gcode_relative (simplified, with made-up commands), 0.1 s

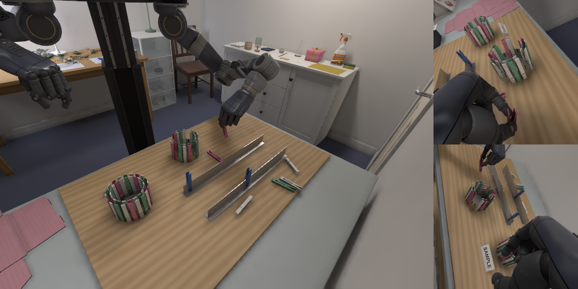R 404 -168 250, 0 0 -100, 36 93 0, 14, tips 15 26 124, 15 68 125, 7 44 74, -10 41 66, -21 39 59. L 399 291 87, -21 -13 -97, -42 91 -3, 0, tips 15 -37 124, 16 -58 125, 6 -44 67, -10 -42 60, -22 -41 55. Base. Camera 942 -14 473, -70 36 -61, 42 90 4

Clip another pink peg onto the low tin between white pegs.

T1 G91 G1 X0.0 Y0.0 Z0.0 A0.0 B0.0 C0.0 S14.7
T2 G91 G1 X-2.3 Y-4.5 Z-0.2 A-1.8 B3.9 C1.3 S0.0
